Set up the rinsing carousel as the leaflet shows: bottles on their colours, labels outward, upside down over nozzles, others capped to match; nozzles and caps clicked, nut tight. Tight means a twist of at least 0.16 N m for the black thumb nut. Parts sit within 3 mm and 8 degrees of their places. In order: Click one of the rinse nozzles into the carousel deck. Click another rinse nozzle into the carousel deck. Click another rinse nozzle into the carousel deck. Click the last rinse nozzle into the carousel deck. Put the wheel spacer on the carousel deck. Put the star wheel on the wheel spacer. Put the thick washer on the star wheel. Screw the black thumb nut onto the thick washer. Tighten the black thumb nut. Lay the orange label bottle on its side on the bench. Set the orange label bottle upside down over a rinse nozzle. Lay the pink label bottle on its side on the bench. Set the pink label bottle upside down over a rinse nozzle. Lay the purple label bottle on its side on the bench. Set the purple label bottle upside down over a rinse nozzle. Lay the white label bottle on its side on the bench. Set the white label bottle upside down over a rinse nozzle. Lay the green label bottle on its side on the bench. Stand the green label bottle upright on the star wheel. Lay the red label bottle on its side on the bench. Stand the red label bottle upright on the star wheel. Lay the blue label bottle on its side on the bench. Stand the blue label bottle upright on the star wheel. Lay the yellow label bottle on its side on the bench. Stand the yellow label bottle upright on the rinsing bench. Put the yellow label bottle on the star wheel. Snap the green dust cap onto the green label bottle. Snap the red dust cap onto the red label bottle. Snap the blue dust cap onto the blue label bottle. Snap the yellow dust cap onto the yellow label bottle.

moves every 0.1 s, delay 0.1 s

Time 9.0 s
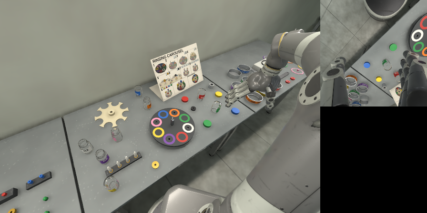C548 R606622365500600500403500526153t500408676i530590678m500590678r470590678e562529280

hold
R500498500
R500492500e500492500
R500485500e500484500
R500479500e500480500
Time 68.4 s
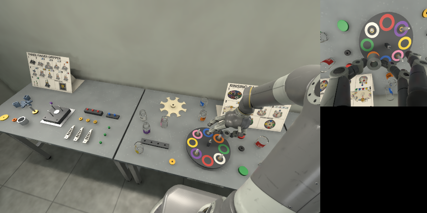C548 R589667349497600502405497532033t500472676i530595676m500528678r470595676e566530281

R470515498499497500500
R485521500
R495523500500499501500
R500518500
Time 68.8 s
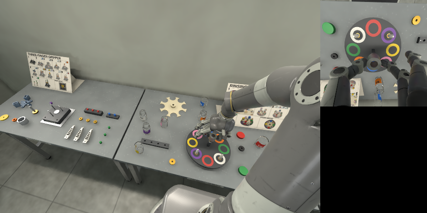C548 R574673349498600500404498527033t500472676i530595676m500528678r470595676e563530283

R501509500
R500503500
hold
hold
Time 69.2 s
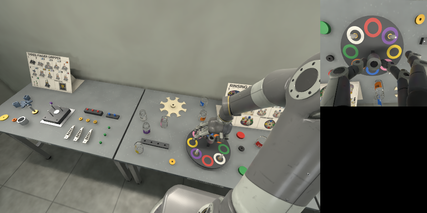C548 R574679349497600501404497527033t500472676i530595676m500528678r470595676e565532287

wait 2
R501501499499500501500
R502502498
R501504499
R500505500
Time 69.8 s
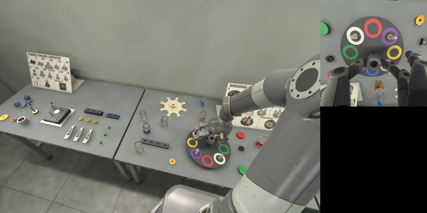C548 R574679348496600500404496527033t500472676i530595676m500528678r470595676e566533287

R500505500
R500505500
R500505500
R500506500
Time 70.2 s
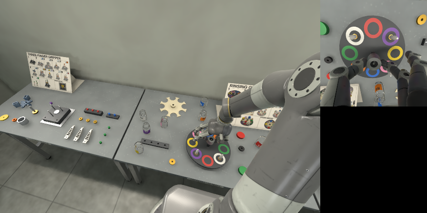C548 R574682348496600500404496527033t500472676i530595676m500528678r470595676e567534289

R500506500
R500505499
R499505499
R499505500
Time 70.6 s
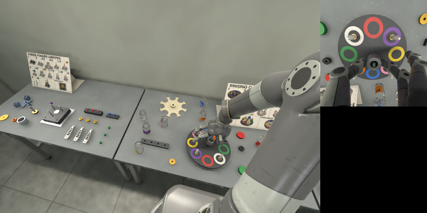C548 R574684348496600500404496527033t500472676i530595676m500528678r470595676e568535291

R500505500
R500506500
R499506500
R499505500
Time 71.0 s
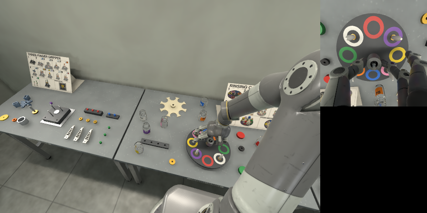C548 R574687348496600500404496527033t500472676i530595676m500528678r470595676e569536293

R500505499
R500505499
R500505499
R500505499
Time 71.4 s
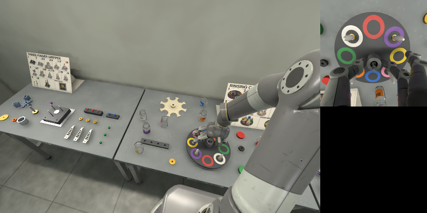C548 R574689348496600500404496527033t500472676i530595676m500528678r470595676e569537295

R499506499
R499506500
R500505500
R500505499
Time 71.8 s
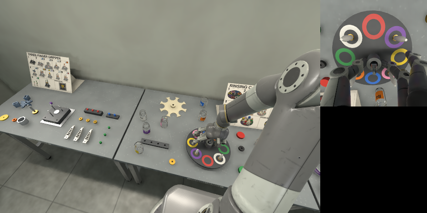C548 R574692348496600500404496527033t500472676i530595676m500528678r470595676e570538297

R500506499
R499506500
R499504500
hold
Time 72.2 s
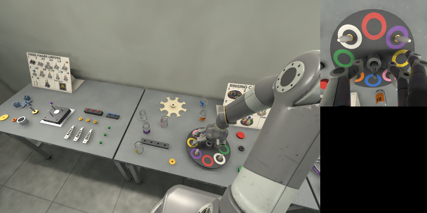C548 R574694348496600500404496527033t500472676i530595676m500528678r470595676e571540298

hold
Rt500508498m500486496
Rt500501500m500497500
Rt500499500m500501500
Rt500498500m500503500
Rt500497500m500504500
R500501500t500493500i500505497m500506500r500506497
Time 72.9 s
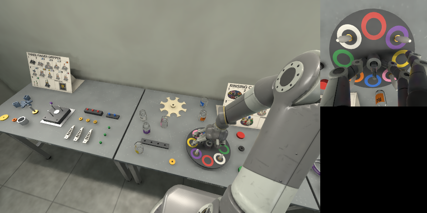C548 R574694348496600500404496527037t500470676i530595676m500530678r470595676e571540299

Rt500487500i500516491m500510500r500517491
Rt500489500i500520488r500520489
Rt500493500i500519488r500519488
Ri500515489r500514490
